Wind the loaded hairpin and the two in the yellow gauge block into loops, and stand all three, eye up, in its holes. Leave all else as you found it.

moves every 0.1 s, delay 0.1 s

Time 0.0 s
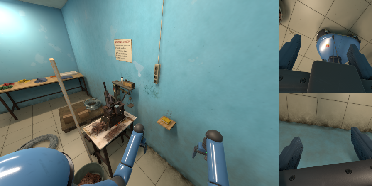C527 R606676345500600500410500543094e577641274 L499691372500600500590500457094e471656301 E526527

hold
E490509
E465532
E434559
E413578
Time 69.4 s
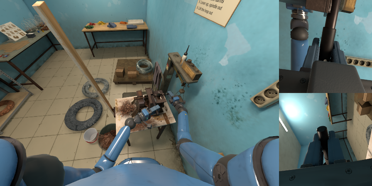C551 R571679407469505595501600495015e565650279 L535653343585500552500400500026e445657243 E500550

R497434514
R500432497
R504436479
R507442463
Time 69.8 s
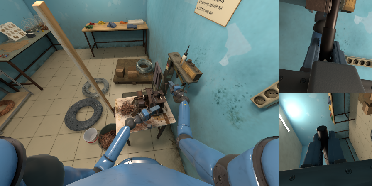C551 R569654414469506595501600495015e565649282 L535653342586500552500400500026e445657242 E500550

R509455451
R511469443
R512487438
R512504436
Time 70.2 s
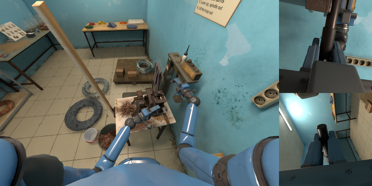C551 R573635395469506595501600495015e563654268 L535653342586500551500400500026e445657243 E500550

R511523440
R510539448
R507555461
R505566476
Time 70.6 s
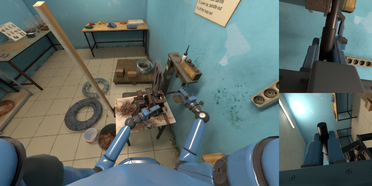C550 R578640371469503595501600497015e556657249 L535653343586500552500400500026e446657244 E500550

R501572496
R498571513
R495564530
R492555542
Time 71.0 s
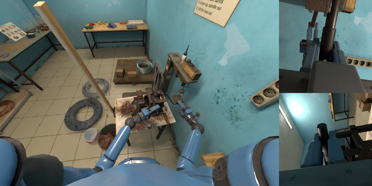C550 R579667365469503595501600497015e553657244 L535653344585500552500400500026e446657244 E500550

R490540553
R489526560
R488508563
R488491564
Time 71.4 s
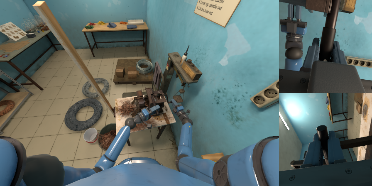C550 R575685385469504595501600496015e561655262 L535653343585500552500400500026e445657243 E500550

R489473559
R490458551
R493445536
R496437522
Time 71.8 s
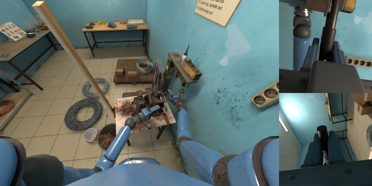C551 R570676410469505595501600495015e565649281 L535653343585500552500400500026e445657243 E500550

R499432504
R502434487
R506441469
R509450456
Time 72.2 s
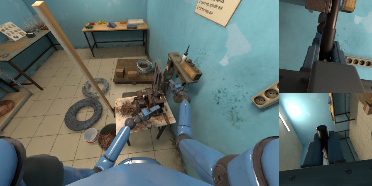C551 R570650413469505595501600495015e565649280 L535653342586500552500400500026e445657242 E500550

R511465446
R512478440
R511496440
R510509447
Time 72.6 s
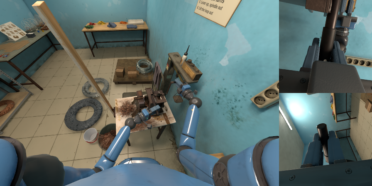C551 R574634392469505595501600495015e563654265 L535653342586500551500400500026e445657243 E500550

R506511467
hold
hold
hold
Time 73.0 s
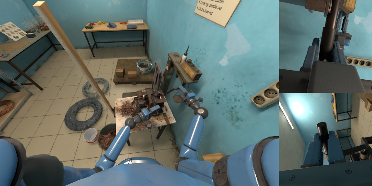C550 R577635378469504595501600496015e559657255 L535653343586500552500400500026e445657243 E500550

R504516482
R507530467
R507549465
R506563474
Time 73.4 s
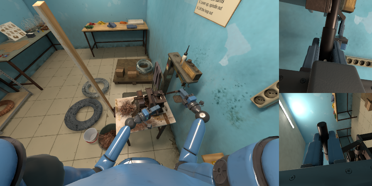C550 R578640371469503595501600497015e556657249 L535653343586500552500400500026e446657243 E500550

R503573491
R499573509
R496567527
R493558540
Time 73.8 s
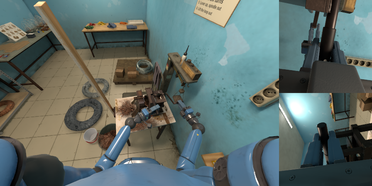C550 R579666365469503595501600497015e552657244 L535653344585500552500400500026e446657244 E500550

R491543551
R489530559
R488513564
R488496565
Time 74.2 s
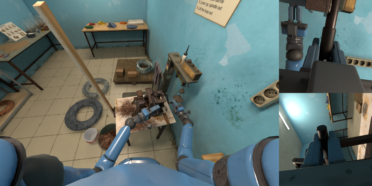C550 R576685384469504595501600496015e561656260 L535653343585500552500400500026e445657243 E500550

R489477561 L500501499500500500500
R490461554
R492447540
R495439525
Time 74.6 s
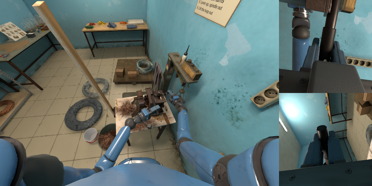C551 R570678409469506595501600494015e565649280 L535653343585500552500400500026e445657243 E500550

R498433508
R502433491
R505439474
R508448460
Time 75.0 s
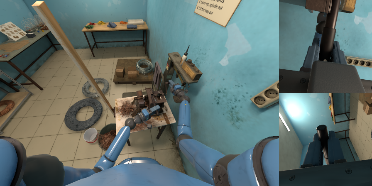C551 R569651414469505595501600495015e565649281 L535653342585500552500400500026e445657242 E500550

R510461448
R512474441
R512492437
R513509436
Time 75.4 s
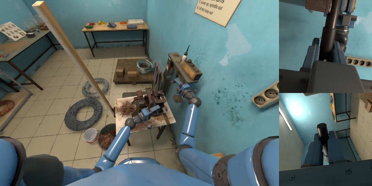C551 R574634393469506595501600495015e563654266 L535653342586500552500400500026e445657242 E500550

R512529442
R510545451
R507561465
R504572482
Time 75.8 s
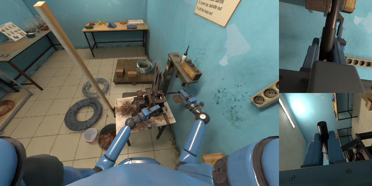C550 R579641369468502595500600498015e556657248 L535653344585500552500400500026e446657244 E500550

R501575503
R497571520
R494561536
R492551548
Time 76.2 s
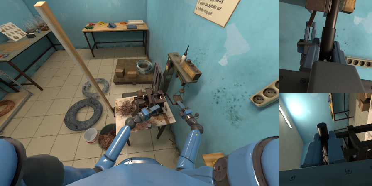C550 R579670366469503595501600497015e553657245 L535653344585500553500400500026e446657244 E500550

R490535557
R489521562
R488502565
R488485564
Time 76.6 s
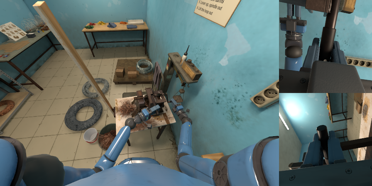C550 R575686387469504595501600496015e562655263 L535653343585500552500400500026e445657243 E500550

R489467557
R491453547
R494441532
R497436516
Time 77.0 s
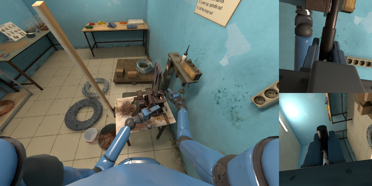C551 R570674411469506595501600495015e565649281 L535653343585500552500400500026e445657242 E500550

R501433497
R504436481
R507444465
R509455453
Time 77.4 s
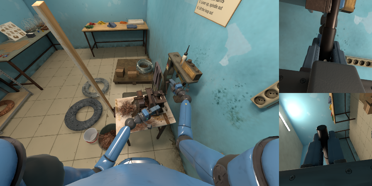C551 R570648412469506595501600495015e565650279 L535653342585500552500400500026e445657242 E500550

R511469444
R512483439
R511502440
R510514448
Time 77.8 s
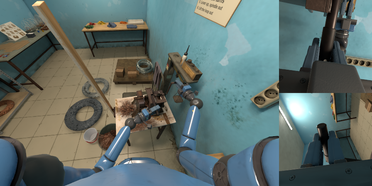C551 R574634390469505595501600495015e562655264 L535653342586500552500400500026e445657243 E500550

R506515469
R502510489
hold
hold
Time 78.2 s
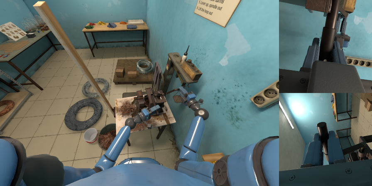C550 R577636377469504595501600496015e558657253 L535653343585500552500400500026e446657243 E500550

R504519484
R506534469
R507553469
R505566480
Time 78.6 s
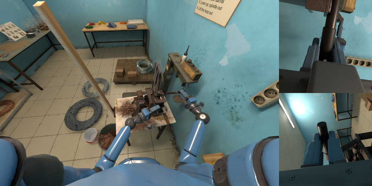C550 R579641370469502595501600498015e556657248 L535653343585500552500400500026e446657244 E500550

R501573498
R498571515
R495564531
R493554544
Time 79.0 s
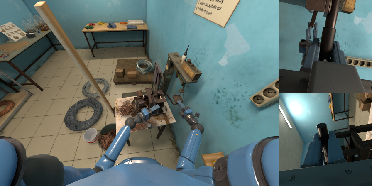C550 R579668366469503595501600497015e553657245 L535653344585500553500400500026e446657244 E500550

R490540554
R489525561
R488507565
R488490565
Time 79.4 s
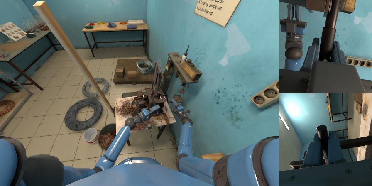C550 R575685386469504595501600496015e562655262 L535653343585500552500400500026e445657243 E500550

R489471559
R491456550
R493443536
R496436520
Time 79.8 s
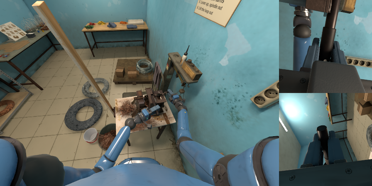C551 R570676410469506595501600495015e565649281 L535653343585500552500400500026e445657242 E500550

R499433502
R503435485
R506442469
R509451457
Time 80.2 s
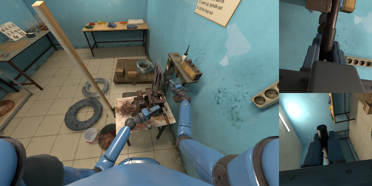C551 R570649412469506595501600495015e565650280 L535653342585500552500400500026e445657242 E500550

R511466446
R512479439
R512499436
R512516437
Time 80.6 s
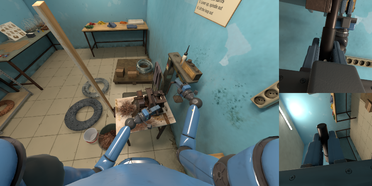C551 R574634391469505595501600495015e563655265 L535653342586500552500400500026e445657242 E500550

R511535444
R509550455
R506563472
R503569489
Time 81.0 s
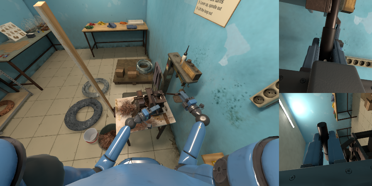C550 R579644368469503595501600497015e554657246 L535653344585500552500400500026e446657244 E500550

R499571508
R496564524
R493554538499500500500
R491545549
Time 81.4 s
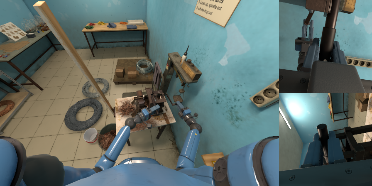C550 R579672367469504595501600496015e554657246 L535653344585500552500400500026e445657244 E500550

R489529557
R489514561
R489495561
R489479558
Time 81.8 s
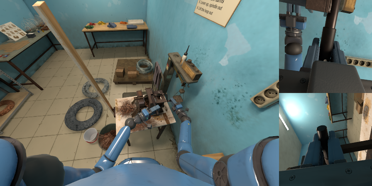C551 R574686390469504595501600496015e563654266 L535653343585500552500400500026e445657243 E500550

R491463550
R493452539
R496442523
R499437509
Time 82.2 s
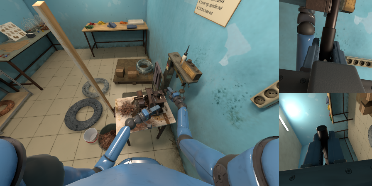C551 R570672413469505595501600495015e566648283 L535653343585500552500400500026e445657243 E500550

R502438491
R505441476
R508450461
R510461450
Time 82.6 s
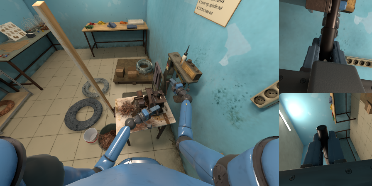C551 R570645411469505595501600495015e565650279 L535653343585500552500400500026e445657243 E500550

R511477443
R512491441
R510503451
R507510465
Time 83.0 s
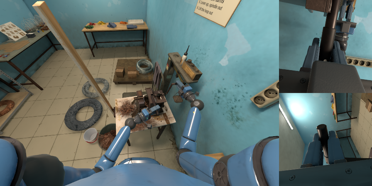C551 R575634388469505595501600495015e562655262 L535653343585500552500400500026e445657243 E500550

R503508482
hold
hold
hold
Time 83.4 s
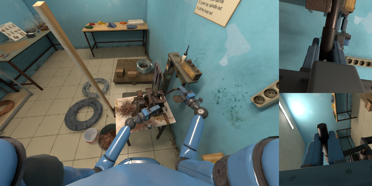C550 R577636378469504595501600496015e559657255 L535653343585500552500400500026e445657243 E500550

L500489501495500499500
L499477503488500498500
L499464508482500496500
L498457512479500495500
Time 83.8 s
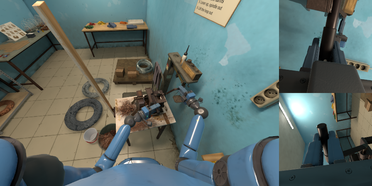C551 R577636378469504595501600496015e559657255 L535647344585505552498401513026e446657244 E500550

L496453519476500495500
L495452524475500494500
L494455530474499494500
L494458535473499494500
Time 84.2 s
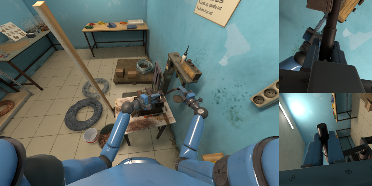C550 R576636378469504595501600496015e559657255 L533628352587517547491413548026e452656258 E500550

L493462539473500495500
R500502501 L492466543474500495500
L492472546474499495500
L491477548473499495500
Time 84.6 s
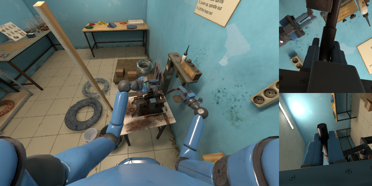C550 R577636378469504595501600496015e559657255 L530612369588528538485441579026e459647284 E500550

L491483550473500495500
L491488552474500494500
L491494551475499495500
L491500550475499495500
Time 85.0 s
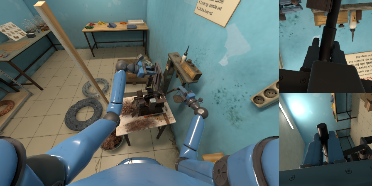C550 R577636378469504595501600496015e559657255 L526605390591533525482479596026e460631308 E500550

R501502502 L492503544478499496500
R504501505 L494506534483499497500
R508501506 L497505522490499498520
R513501506 L499504510
